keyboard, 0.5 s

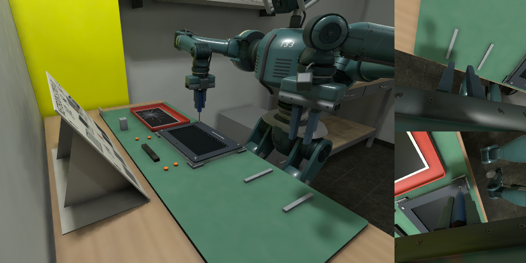R 16 286 897, 0 100 0, 91 0 42, 17. L 231 211 452, 0 100 0, -65 0 76, 22. Base. Camera 392, 1 41 91, 100 -2 0

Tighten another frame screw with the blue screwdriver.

R> e56 x17
